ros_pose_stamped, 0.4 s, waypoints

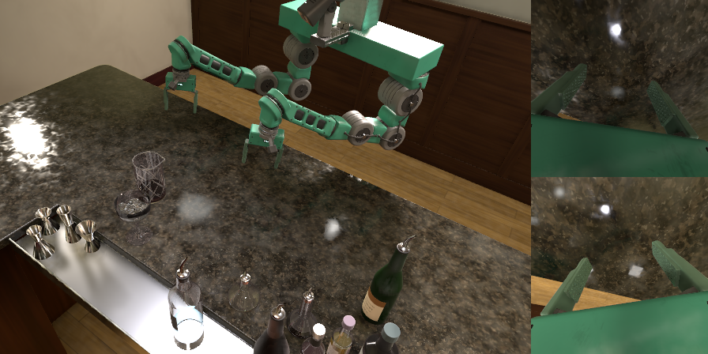R 476 -444 54, 10 1 -99, 70 -72 6, 104. L 479 13 55, 4 -12 -99, 66 -74 12, 104. Base. Camera 1316 754 954, -58 -49 -66, -69 72 7
right_pose: {position: {x: 0.4758, y: -0.4441, z: 0.0536}, orientation: {x: 0.925, y: 0.377, z: 0.051, w: 0.013}}
right_gripper: {position: 0.1040}
left_pose: {position: {x: 0.4794, y: 0.0129, z: 0.0548}, orientation: {x: 0.933, y: 0.354, z: -0.003, w: 0.065}}
left_gripper: {position: 0.1040}
base: {forward: 0.0000, left: 0.0000, turn_left: 0.000}

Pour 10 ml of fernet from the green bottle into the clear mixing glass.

right_pose: {position: {x: 0.4756, y: -0.4438, z: 0.0535}, orientation: {x: 0.925, y: 0.377, z: 0.051, w: 0.014}}
left_pose: {position: {x: 0.4893, y: 0.1093, z: 0.0648}, orientation: {x: 0.951, y: 0.276, z: 0.064, w: 0.120}}
base: {forward: 0.0000, left: 0.0002, turn_left: 0.000}
